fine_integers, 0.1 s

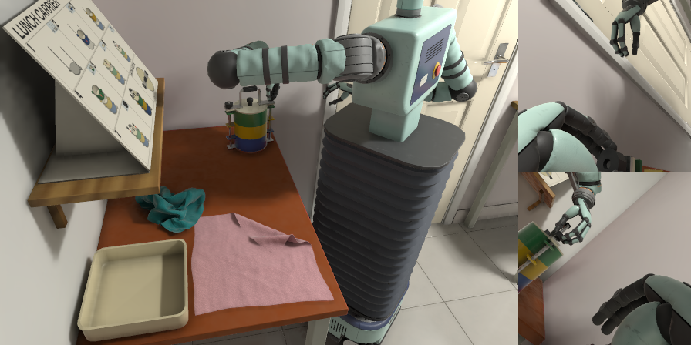R 302 -173 120, 59 41 -70, 58 39 72, 22, tips 13 22 105, 18 56 106, 4 56 105. L 401 74 191, 1 1 -100, -15 99 1, 20, tips 12 -24 104, 17 -55 105, 3 -57 105. Base. Camera -336 1055 753, 51 -63 -59, -77 -63 1
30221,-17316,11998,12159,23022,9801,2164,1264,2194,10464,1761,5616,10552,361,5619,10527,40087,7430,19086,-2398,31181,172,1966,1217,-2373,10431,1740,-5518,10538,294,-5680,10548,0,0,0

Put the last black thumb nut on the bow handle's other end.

30217,-17358,11991,12164,23021,9813,2147,1249,2205,10463,1676,5617,10487,362,5593,10478,40266,7477,19132,-3153,31293,2560,627,1223,-2510,10384,1743,-5415,10488,298,-5622,10494,-1,4,0
